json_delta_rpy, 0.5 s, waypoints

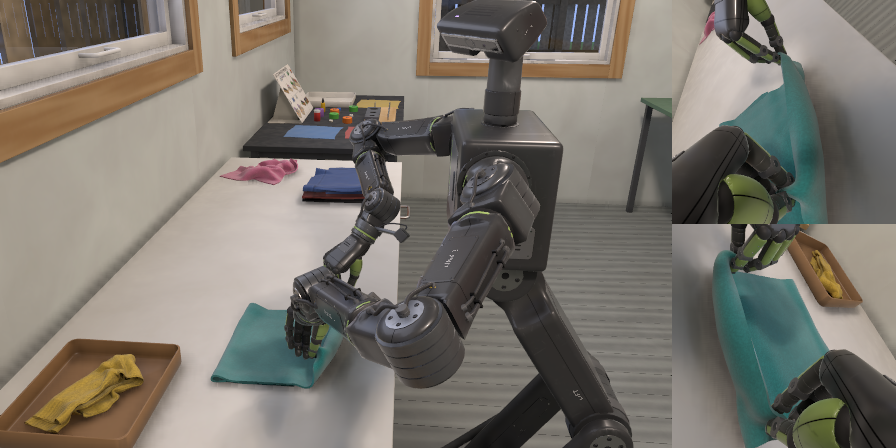R 322 -57 867, 4 -4 -100, 78 63 0, 0, tips 18 42 125, 22 55 127, 3 46 125, -13 47 122, -28 49 109. L 357 165 860, 11 2 -99, -18 98 0, 0, tips 13 -48 122, 22 -51 126, 3 -45 125, -13 -47 122, -28 -49 109. Base. Camera 188 1138 1534, 12 -92 -38, -99 -12 0

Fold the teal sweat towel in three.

{"right": {"position": {"x": -31.4, "y": 2.8, "z": -35.8}, "rotation": {"roll": -0.1, "pitch": 0.0, "yaw": 0.5}, "thumb": {"thumb_x": 1.8, "thumb_y": 35.2, "thumb_z": -19.6}, "index": {"index_x": -3.1, "index_y": -24.7, "index_z": -11.4}, "middle": {"middle_x": 3.1, "middle_y": -9.2, "middle_z": -5.4}, "ring": {"ring_x": 0.0, "ring_y": 0.6, "ring_z": 0.0}, "little": {"little_x": -0.4, "little_y": 0.8, "little_z": 0.0}}, "left": {"position": {"x": -29.1, "y": 3.6, "z": -33.2}, "rotation": {"roll": 0.2, "pitch": -1.0, "yaw": 1.0}, "grip": 0.01, "thumb": {"thumb_x": 6.2, "thumb_y": -30.2, "thumb_z": -18.1}, "index": {"index_x": -3.3, "index_y": 21.9, "index_z": -10.6}, "middle": {"middle_x": 2.8, "middle_y": 8.1, "middle_z": -5.4}, "little": {"little_x": 0.1, "little_y": -0.5, "little_z": 0.5}}, "base": {"forward": -0.1, "left": 0.0, "turn_left": 0.0}}
